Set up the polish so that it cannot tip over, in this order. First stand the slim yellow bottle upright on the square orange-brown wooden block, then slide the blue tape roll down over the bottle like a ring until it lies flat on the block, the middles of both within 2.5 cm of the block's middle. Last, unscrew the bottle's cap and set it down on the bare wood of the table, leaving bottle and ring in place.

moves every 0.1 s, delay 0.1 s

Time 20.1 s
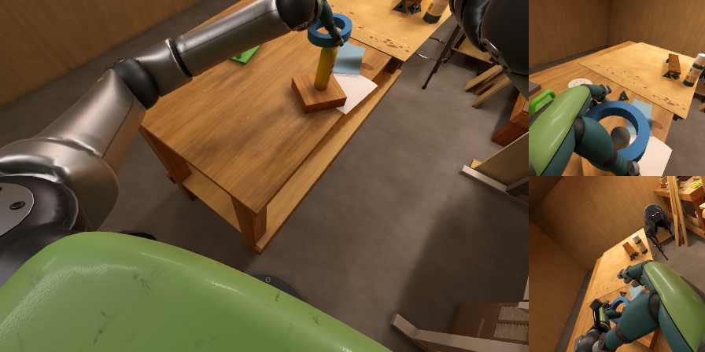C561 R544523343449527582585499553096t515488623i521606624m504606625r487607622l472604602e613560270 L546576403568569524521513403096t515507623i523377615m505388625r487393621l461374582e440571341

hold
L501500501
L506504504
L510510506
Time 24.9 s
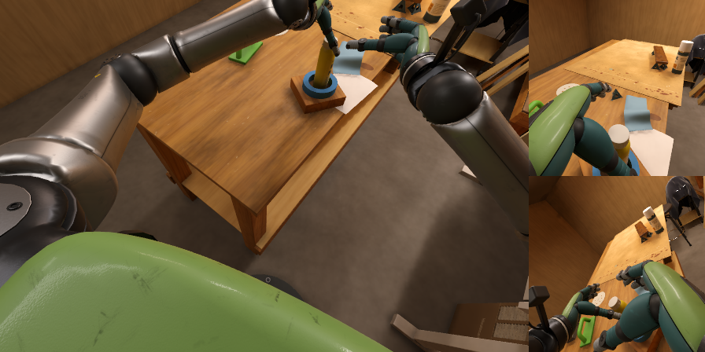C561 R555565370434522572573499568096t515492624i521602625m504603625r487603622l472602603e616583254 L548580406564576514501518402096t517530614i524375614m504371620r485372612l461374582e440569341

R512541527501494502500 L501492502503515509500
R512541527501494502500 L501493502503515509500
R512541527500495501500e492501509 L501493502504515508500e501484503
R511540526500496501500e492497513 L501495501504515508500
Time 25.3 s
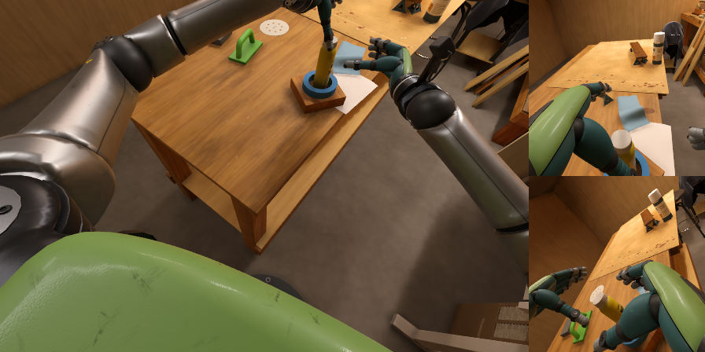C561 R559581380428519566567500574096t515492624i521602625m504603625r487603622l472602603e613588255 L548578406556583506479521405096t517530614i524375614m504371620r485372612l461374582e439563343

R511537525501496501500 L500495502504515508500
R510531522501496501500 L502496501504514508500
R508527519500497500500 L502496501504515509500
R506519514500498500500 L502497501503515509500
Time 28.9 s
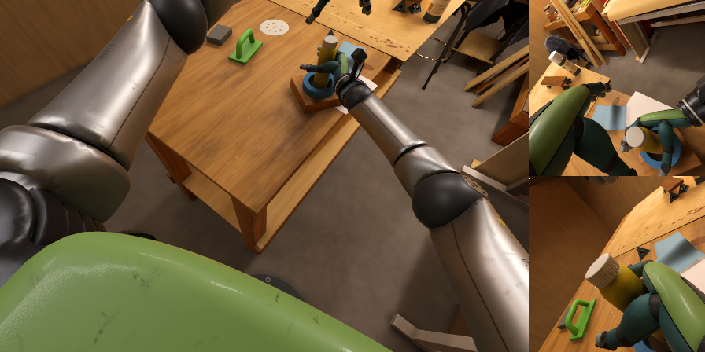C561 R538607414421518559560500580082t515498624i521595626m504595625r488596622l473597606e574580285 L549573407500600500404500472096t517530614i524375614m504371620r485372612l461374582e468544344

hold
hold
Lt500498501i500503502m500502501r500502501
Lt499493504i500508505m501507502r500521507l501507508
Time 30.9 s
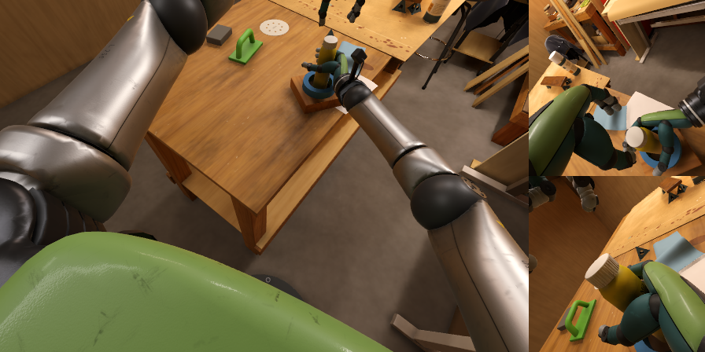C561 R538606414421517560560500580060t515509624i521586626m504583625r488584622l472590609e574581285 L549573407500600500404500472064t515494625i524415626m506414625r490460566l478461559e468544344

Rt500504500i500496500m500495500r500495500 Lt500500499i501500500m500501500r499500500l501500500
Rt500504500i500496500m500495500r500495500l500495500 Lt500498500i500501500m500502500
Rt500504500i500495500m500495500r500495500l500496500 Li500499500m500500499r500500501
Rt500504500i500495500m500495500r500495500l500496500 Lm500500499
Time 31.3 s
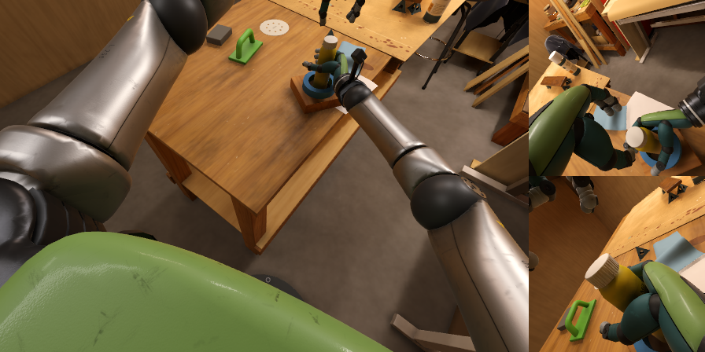C561 R538606414421517560560500580050t515514624i521581626m504577625r488578622l472583609e574581285 L549573407500600500404500472061t515492624i524416626m506415625r490460566l479461559e468544344

Rt500504500i500495500m500495500r500495500l500496500 Lm500499500
Rt500504500i500494500m500495500r500495500l500496500
Rt500504500i500494500m500495500r500495500l500496500
Rt500504500i500494500m500495500r500495500l500496500
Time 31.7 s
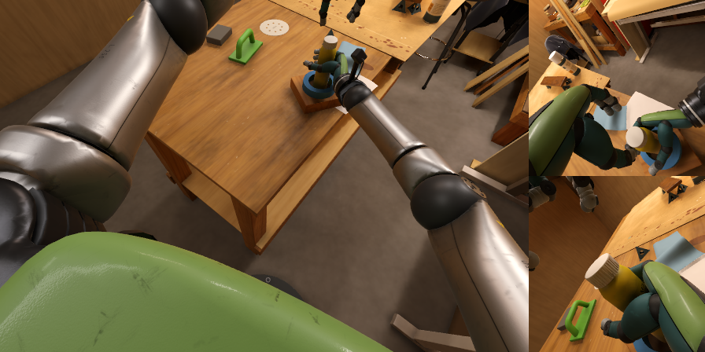C561 R538606414421517560560500580039t515518624i521574626m504571625r488572622l472578609e574581285 L549573407500600500404500472061t515491625i524415626m506414625r490460566l479461559e468544344

Rt500504500i500494500m500495500r500495500l500496500 Lm500501500
Rt500505500i500494500m500495500r500495500l500496500
Rt500505500i500494500m500495500r500495500l500496500
Rt500505500i500494500m500495500r500495500l500495500
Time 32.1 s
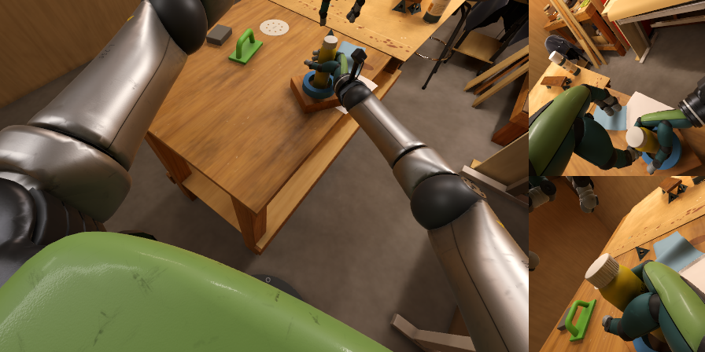C561 R538606414421517560560500580027t515523625i521567626m504565625r488566622l472573609e574581285 L549573407500600500404500472061t515491625i524415626m506415625r490460566l479461559e468544344

Rt500505500i500494500m500495500r500495500l500495500
Rt500505500i500494500m500495500r500495500l500495500
Rt500505500i500493500m500495500r500495500l500494500
Rt500505500i500493500m500495500r500495500l500494500
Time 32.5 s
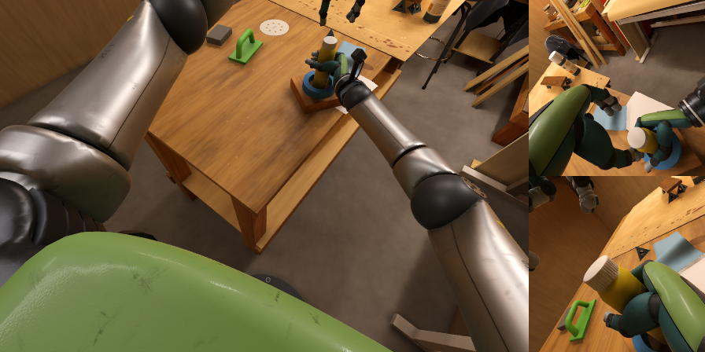C561 R538606414421517559560500580017t515528625i521561626m504559625r488560622l472568609e574581285 L549573407500600500404500472061t515491625i524415626m506415625r490460566l479461559e468544344

Rt499500500i500499500m500495500r500495500l500499500
Ri500500499m500495500r500495500 L500501500t500499500i500502500m500503500
Rt500509498i500493498m500499499r500493500l501498500 L499508499t500497500i500504500m500505500
Rt502522494i499486496m500497498l500498500 L497517498i500504500m500505500
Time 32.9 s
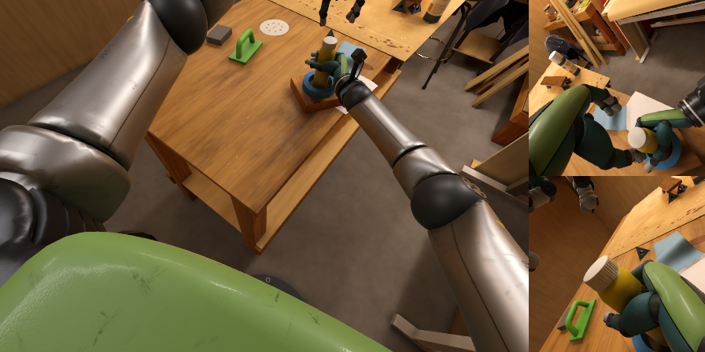C561 R538606414421517559560500580012t515528625i521558626m504553626r488553622l472565610e574581285 L549573407500600500404500472060t515491625i524416626m506416625r490460566l479461559e468544344

Rt504532487i499481493m500495496l500497499 L496523499t500497500i500505500m500505500e490510501
Rt504533485i499482492m500494496l500496499 L497525499t500497500i500505500m500505500
R500500500t503529487r501495497l501496499 L499523499t500496500i500505500m500505500
Rt502525490i497488495m500498499r501494497 L500518499i500505500m500505500
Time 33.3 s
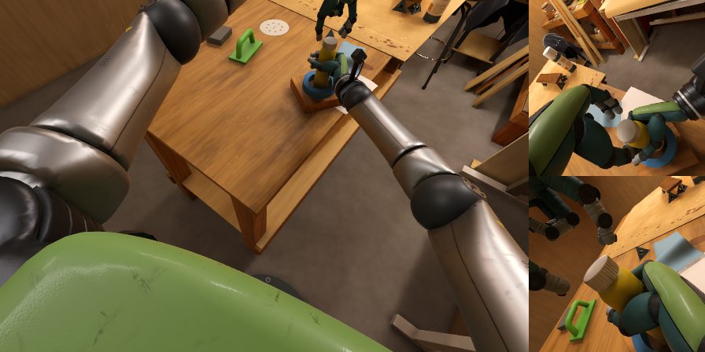C561 R538607414422517560560500580000t516537621i524549623m504547621r488550622l472564609e574581285 L548583407500600500404500472050t515488625i524422626m506423625r490460566l479461559e465549345

Ri494491496r501494497l500496499 L500509500t500496500i500505500m500505500
Rr500497499 Lt500495500i500506500m500505500
L500500500i500506500m500505500
Lt500495500i500506500m500505500
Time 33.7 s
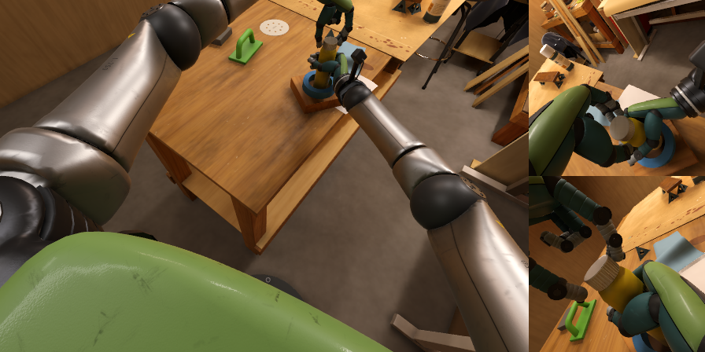C561 R538606414421517560560500580000t516537622i520550623m504546621r488546620l472562608e574581285 L548587407500600500404500472041t515484625i524427626m506428625r490460566l479461559e464552344

Lt500495500i500500499m500505500
Lt500494500m500500499
Lt500494500m500499500
Lt500488497i499509499m500507498r500500499l500500499
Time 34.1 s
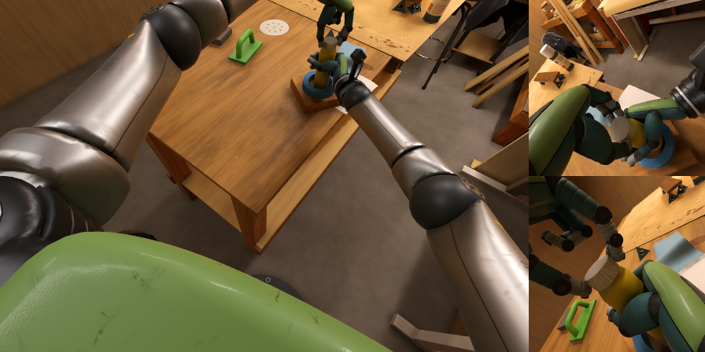C561 R538606414422517560561500580000t515537622i519550623m504546621r488546620l472561608e573581285 L548587407500600500404500472033t515478625i524428625m506430625r490460566l479461559e464552344

Lt502477493i498516497m500515495r500500497l500500497
Lt503468488i498521495m499520492
L500500500500498501500r500500497
L500500500500495501500t503467488r500500497l501499498
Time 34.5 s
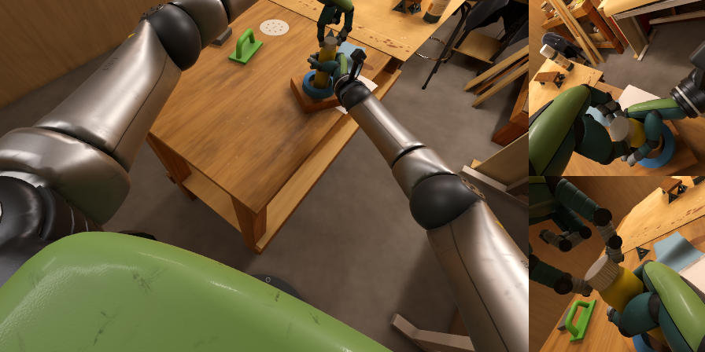C561 R538606414422517560561500580000t515537622i519550623m504546621r488546620l472561608e573581285 L548587407500600500404500472029t515476624i524431625m506432625r490460564l479461557e464552344

L499499500500493500500l501499498
L499499500500493500500t505467488r500500497l501499498
L500500500500494500500m500518493r500500497l500500498
R501500500500500500500 L500500500500494500500
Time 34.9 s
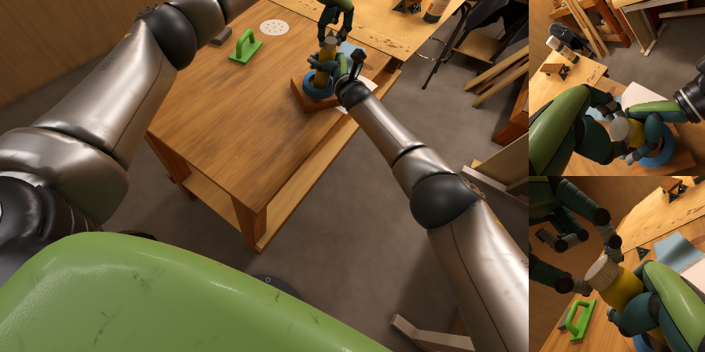C561 R538606414421517559560500580000t515537622i519550623m504546621r488546620l472561608e574581285 L548587407500600500407500464029t513476624i525432625m506432625r490460561l479460555e462552345

L499499500500493500500r500499497l500500498
L500499500500493500500
L500500500500494500500t509467487m499519492l500499498
L500499500500494500500
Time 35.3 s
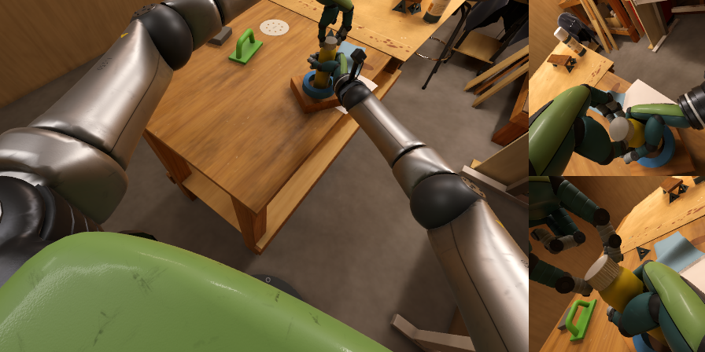C561 R538606414421517559560500580000t515537622i519550623m504546621r488546620l472561608e573581285 L548587406500600500411500454029t511476624i525432625m506432625r490459557l479460552e460552345

L499499501500494501500t511467487r499499499
Rt502524491i501490497l501497500 L500499500500495501500
L500499500500495500500
L500499500500495500500t512467488i496518494r500498499
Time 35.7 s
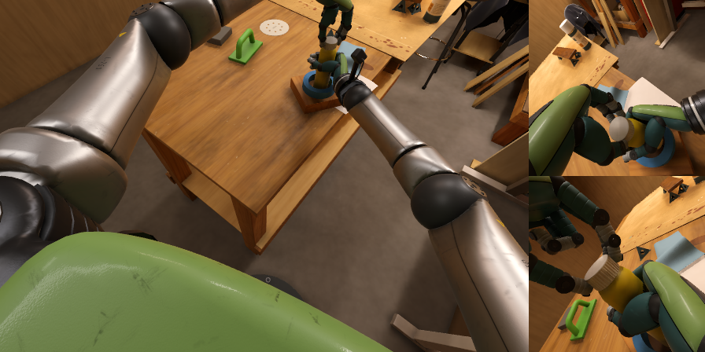C561 R538606414421517559560500580000t515537622i520550623m504546621r488546620l472561608e574581285 L548587406500600500414500448028t511476624i526432625m506432625r490459557l478459551e460552345

L500499500500495501500
L500499501500495501500t514467487
L500499501500494500500
L500499500500494500500
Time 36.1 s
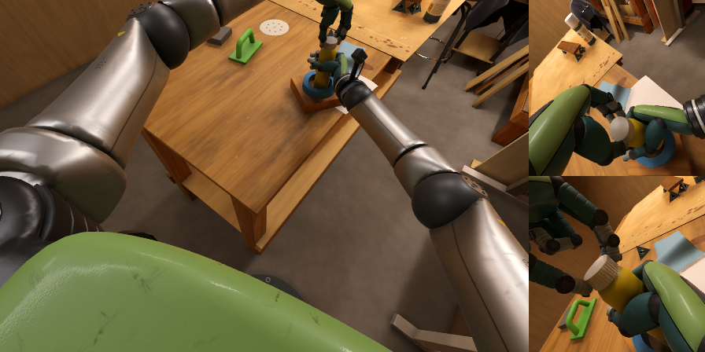C561 R538606414421517559560501580000t515537622i523552625m504546621r488546620l472561609e574581285 L548587407500600500418500442028t511476624i526433625m506432625r490457556l478459551e459551345

L500499500500494500500
L500499500500494500500t514466487
L500499500500494501500
L500499500500493501500
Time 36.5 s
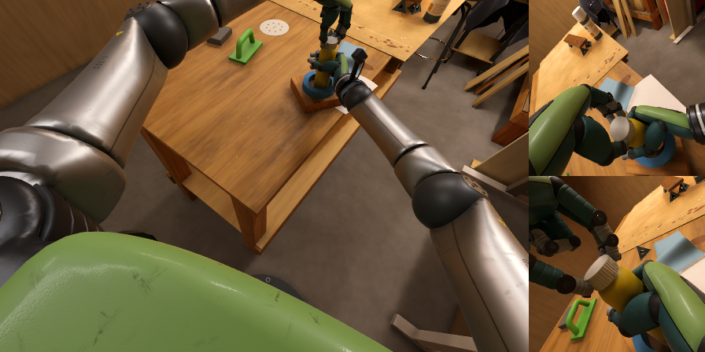C561 R538606414421517559560500580000t515537622i523552625m504546621r488546620l472561609e574581285 L548587407500600500423500436028t513476624i526433625m506433625r490457556l478459551e458551345

L500499500500492500500
L500499500500491500500e499494500
Rt502523491i497488494l501496499 L501499499500488500500i496520494m500514494
L502499499500485500500t502465487
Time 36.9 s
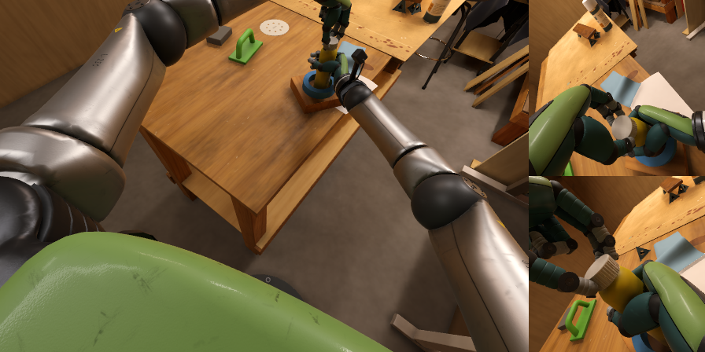C561 R538606414421517559560500580000t516537622i522551624m504546621r488546620l472561609e574581285 L547587407500600500432500427028t523477624i525431625m506436625r490457556l478459551e458550345

L501499499500481500500
Rt502523492i500491497r501498499 L501499499500476501500t499466487i497521493
L502499499500470501500
L502499499500465500500t498466487
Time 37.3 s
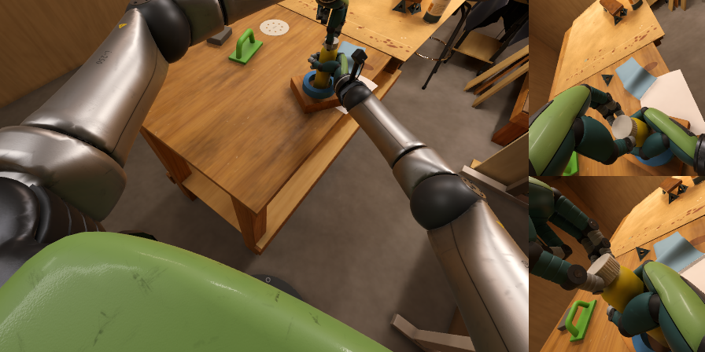C561 R538606414421517560560500580000t516537622i520550623m504546621r488546620l472560608e574581285 L547587407500600500459500409028t523476624i524431626m506436625r490457556l478459551e460548345

L502499499500462500500e530491495
L501499499500462501500t498466487
L501499500500461501500
L501500500500464501500
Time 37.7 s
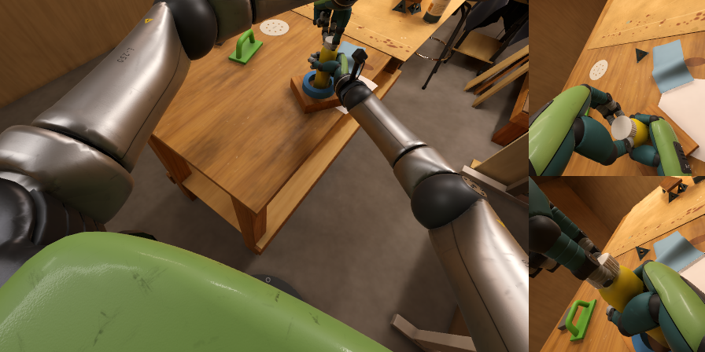C561 R538606414421517559560501580000t516537622i520552624m504546621r489545620l472560608e574581285 L548587407500600500515500401028t519477624i524431625m506435625r490457556l478459551e472545343

R499500500 L501500499500478501500t501466487i498519494
L500499500500492501500
hold
hold
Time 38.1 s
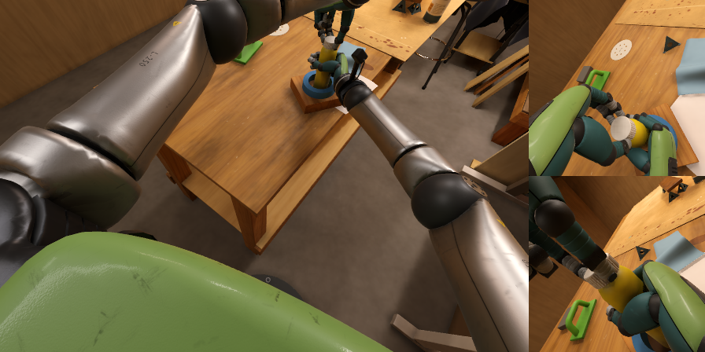C561 R538606414421517559560501580000t516537622i520552624m504546621r489545620l472560608e574581285 L548587407500600499541499409028t516477624i525432625m506434625r490457556l478459551e484545340

L501500500t502474492i497514496m500511496
Lt501491498i499505499m500504499
Rt500522492i500488495l502497499 L500500500500501500500t500501500i500499500m500499500
L500500500500503500500t500501500i500499500
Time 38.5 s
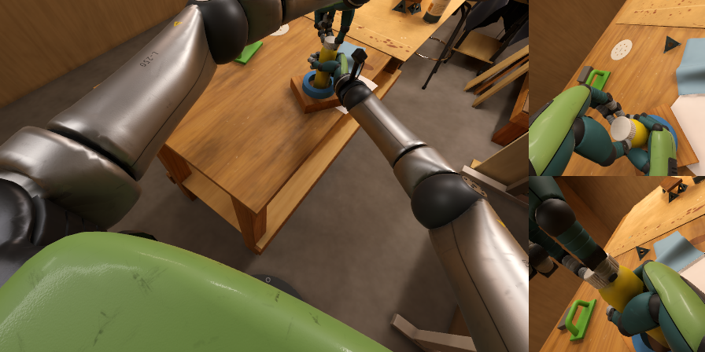C561 R538606414421517559560501580000t516537622i520552624m504546621r489545620l472560608e574581285 L548587407500600500541500409030t516478624i524432625m506434625r490457556l478459551e484545340

L500500500500512500500t500501500i500498500m500498500
Ri499491497 L501500500500522500500t500501500i500498500m500498500
L500500501500535499500t500504500i500495500m500494500r500501501l500501501e461502511
L500500500500545499500t500507500i500493500m500490500r500501502l501502503e455503511
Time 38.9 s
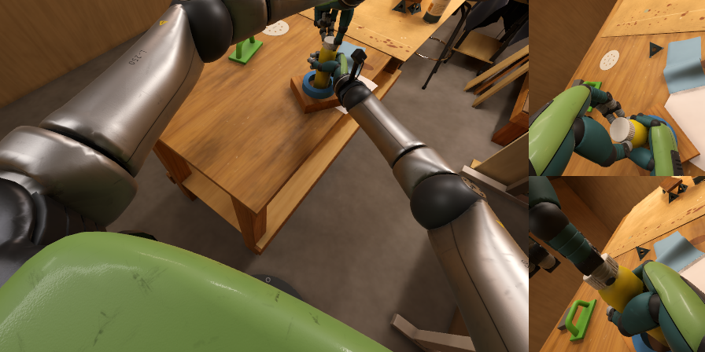C561 R538606414421517559560500580000t516537622i522551624m504546621r489545620l473560608e574581285 L548587407500600500518500402035t516480624i525429626m506431626r490457556l478459551e478545342

L499500500500549499500t499504500i499494500m501491499r500502506l500502505e458506508
L500501500500548499500m501495500r500501504e468508504
L499500500500547499500t499499500m500499500r500501506
Rt501522492i498489495l500498500 L499500500500546499500m500501500r500501505l501500502
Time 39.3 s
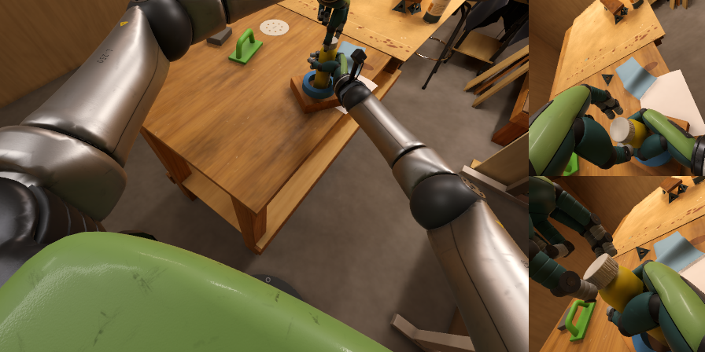C561 R538606414421517559560500580000t516537622i522552624m504546621r489545620l473560608e573581285 L548587407499600500448500415048t515485624i524423626m507422625r490459561l478461556e461547345

L499501500499544499500t500499500
L500501500499543499500l501500502
Ri499491497l501496499 L500501500500533499500r500500501l500500502
L500501500500516499500
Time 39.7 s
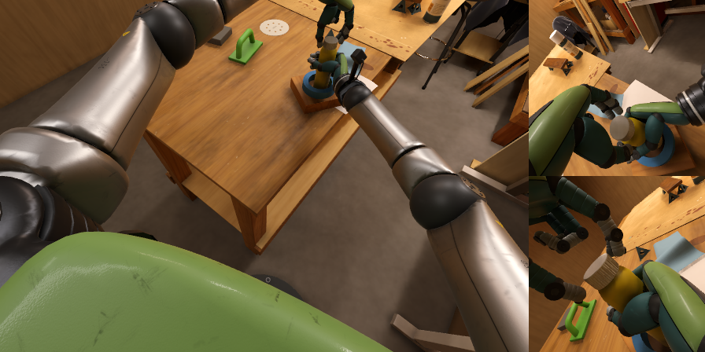C561 R538606414421517560560500580000t516537622i521550623m504546621r489545620l472560608e573581285 L548587407500600500407500464046t515484624i524422626m506422625r490460565l479461558e462551345

hold
Ll500500501
hold
L500500499t500495500i500505500m500505500
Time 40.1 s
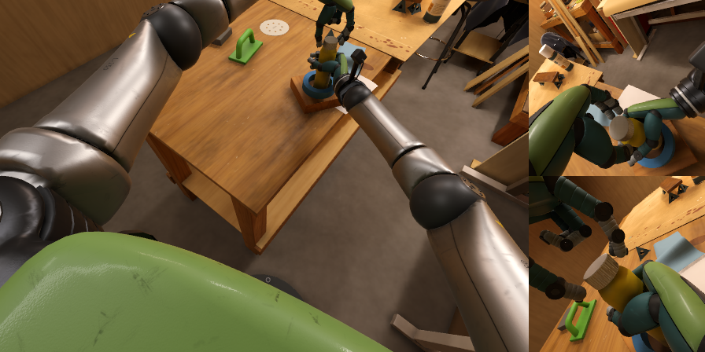C561 R538606414421517559560500580000t516537622i522552624m504546621r489545620l473560608e573581285 L548587407500600500404500472046t515484624i524422626m506422625r490460566l479461559e464551344

L501500498
L502500499t500495500i500505500m500505500
L501500500500499500500t500496500i500506500m500505500
Lt500496500i500506500m500505500
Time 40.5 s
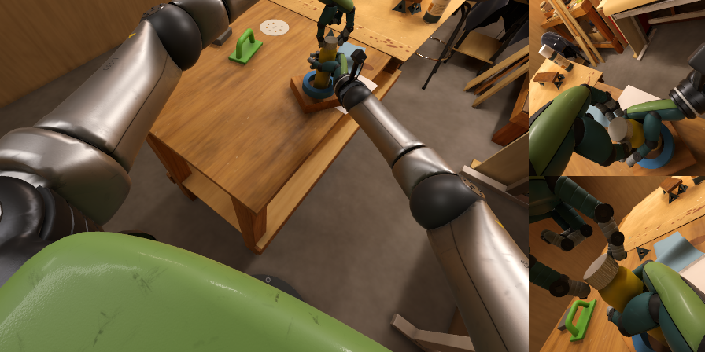C561 R538606414421517559560500580000t516537622i522552624m504546621r489545620l473560608e573581285 L548587406500600500404500472036t515479624i524428626m506428625r490460566l478461560e464552344

Lt500496500i500506500m500505500
Lt500494499i500503499m500502499
Lt501481495i499509497m500507497r500500498l500500498
Lt503469490i498514496m499513495r500500497l501500497
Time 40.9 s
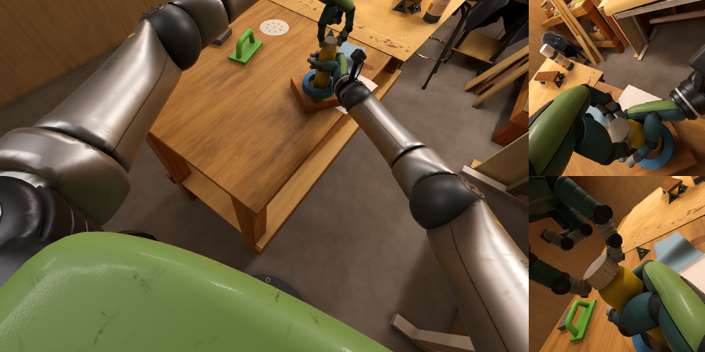C561 R538606414421517560560500580000t516537622i522551624m504546621r489545620l473560608e573581285 L548587406500600500404500471032t515478625i524431626m506430625r490460566l478461560e464552344

Lt503467488i498517495m499515494
L500499500500494500500t503467488i498518495m499517494r500500497l501499497
L500499500500484500500r500500497
L500499500500473501500l501500498
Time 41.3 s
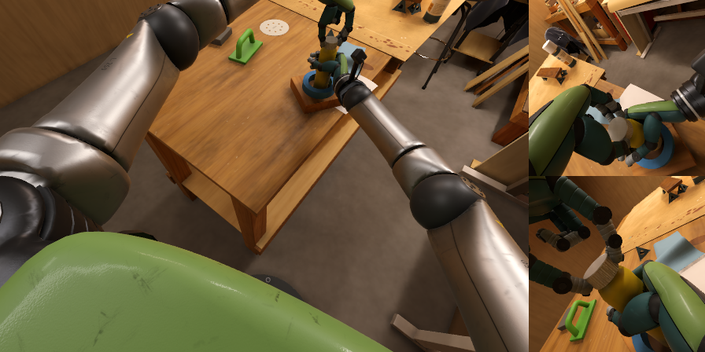C561 R538606414421517559560500580000t516537622i522552624m504546621r489545620l473559608e573581285 L548587406500600500407500464029t515476624i525432625m506431625r490460562l479460556e463552345

L500499500500464501500r500500497l500500498e490499501
Rt502521493 L501500500500459500500e499506500
L501500500500454500500r500499497l500500498e510504499
L501499500500451501500
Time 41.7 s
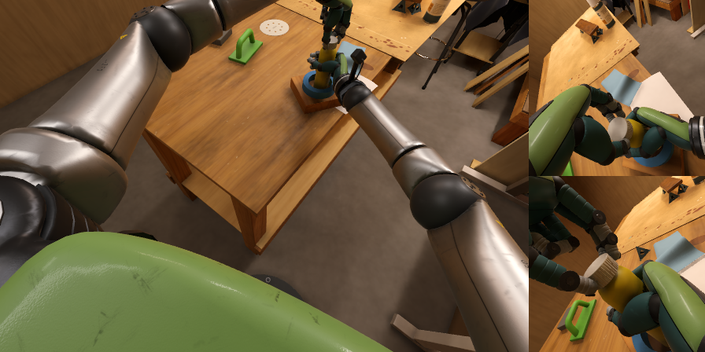C561 R538607414421517559560500580000t516537622i522551624m504546621r489545620l473559608e574581285 L548587406500600499440500420029t514476624i525432625m506431625r490460559l479460554e460553345

L500499500500450501500t505467488l500499498
L500500500500451501500r499499498
L500500500500450501500e549486489
L500500499500457502500e548485486
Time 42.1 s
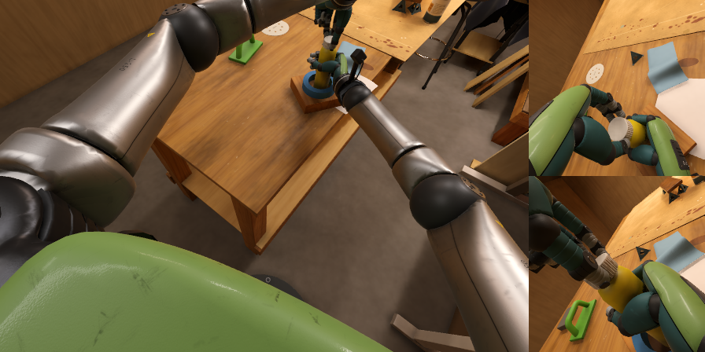C561 R538607414421517559560500580000t516536622i522551624m504546621r489545620l473559608e573581285 L548586406501600500511500401029t515476624i525432625m506431625r490459557l479459552e472551343

L500500499500476502500r500498499l500499499
L500500499500492501500
hold
L500500499
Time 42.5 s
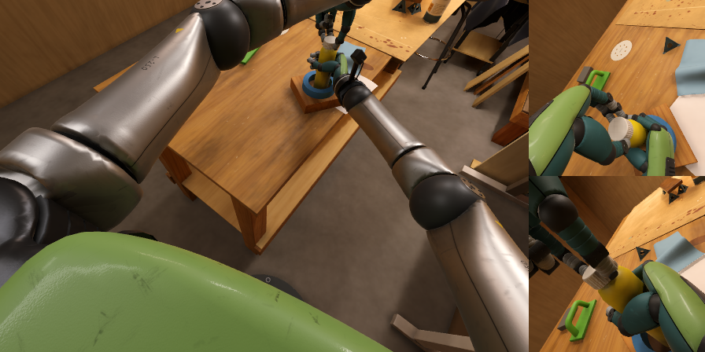C561 R538607414421517560560500580000t516536622i522551624m504546621r489545620l473559608e573581285 L548586407500600500542500409029t515476624i525432625m506431625r490457556l478458551e485547339

Lt503478494i497512497m500511496
L500500499500501500500t501495499i499503499m500503499
Lt500501500i500499500m500499500
L500500500t500501500i501499500m500499500
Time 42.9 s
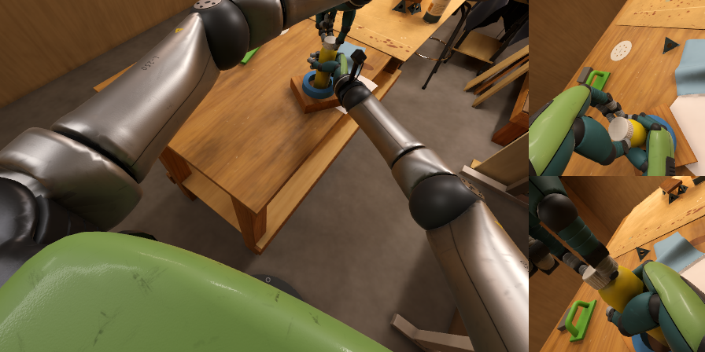C561 R538607414422517560560500580000t516536622i522551624m504546621r489545620l473560608e573582285 L548586406500600500541500409030t515476624i524431626m506430625r490457556l478458551e485547339

L500500500499504500500t500502500i500499500m500498500
L500500500500514500500t500502500i500498500m500498500
L499500500500525500500t500507500i500493500m500493500r500501502l500501501
L500500500500536499500i499492500r500504504l501502505
